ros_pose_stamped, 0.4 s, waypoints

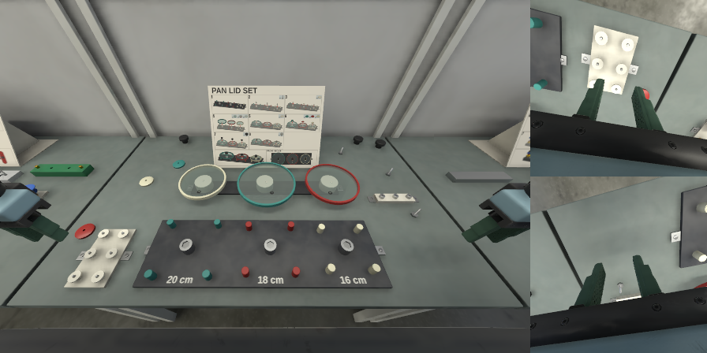R 345 -449 148, -1 0 -100, 1 100 0, 40. L 348 450 148, 0 0 -100, 0 100 0, 40. Base. Head 0 46. Camera 181 0 493, 70 0 -72, 0 -100 0
right_pose: {position: {x: 0.3452, y: -0.4494, z: 0.1479}, orientation: {x: -0.003, y: -1.000, z: -0.002, w: 0.003}}
right_gripper: {position: 0.0402}
left_pose: {position: {x: 0.3484, y: 0.4500, z: 0.1477}, orientation: {x: 0.001, y: 1.000, z: -0.001, w: 0.002}}
left_gripper: {position: 0.0402}
base: {forward: 0.0000, left: 0.0000, turn_left: 0.000}
head: {pan: -0.001, tilt: 0.802}

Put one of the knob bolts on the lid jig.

right_pose: {position: {x: 0.4811, y: -0.4689, z: 0.0668}, orientation: {x: -0.176, y: -0.984, z: -0.003, w: 0.002}}
right_gripper: {position: 0.0222}
base: {forward: 0.0000, left: 0.0001, turn_left: 0.000}
